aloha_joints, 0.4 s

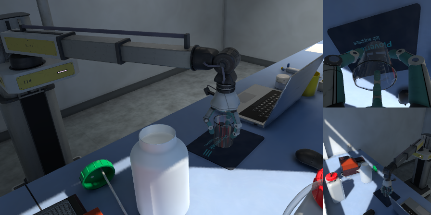R joints -22 257 252 0 -90 -31, 934 348 58, 1 0 -100, 61 79 0, 63, tips 0 -42 146, 31 19 146, -35 20 147. Torso joints 724. Camera 1446 -327 593, -69 55 -47, 65 76 -7
[-0.376, 0.257, 0.252, -0.003, -1.565, -0.542, 0.44, 0.000, -0.042, 0.146, 0.031, 0.019, 0.146, -0.035, 0.020, 0.147, 0.724]

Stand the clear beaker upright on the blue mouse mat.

[-0.376, 0.257, 0.252, -0.003, -1.565, -0.542, 0.44, 0.000, -0.043, 0.146, 0.032, 0.019, 0.147, -0.035, 0.020, 0.147, 0.724]
